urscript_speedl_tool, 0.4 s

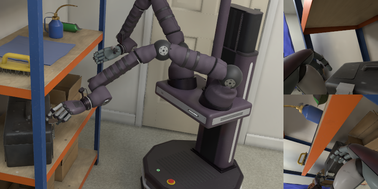R -131 694 1962, -6 -15 -99, -95 32 1, 114, tips 15 -24 137, 21 109 141, 4 109 141, -13 110 136, -28 111 118. L -322 854 1463, -68 70 -20, 41 59 70, 44, tips 15 -1 139, 15 -84 141, 7 -35 80, -9 -32 70, -22 -32 63. Camera 1054, 4 43 90, 100 -9 0

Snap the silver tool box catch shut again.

speedl(in_tool([0.000, 0.000, 0.000, 0.00, 0.00, 0.00]), a=5) # right
rq_move(0) # right
set_thumb([0.000, 0.000, 0.000]) # right
set_index([0.000, 0.000, 0.000]) # right
set_middle([0.000, 0.000, 0.000]) # right
set_ring([0.000, 0.000, 0.000]) # right
set_little([0.000, 0.000, 0.000]) # right
speedl(in_tool([-0.004, 0.016, -0.019, 0.00, 0.00, 0.00]), a=5) # left
rq_move(112) # left
set_thumb([-0.001, 0.045, 0.000]) # left
set_index([0.000, -0.044, 0.000]) # left
set_middle([0.000, 0.000, 0.000]) # left
set_ring([0.000, 0.000, 0.000]) # left
set_little([0.000, 0.000, 0.000]) # left
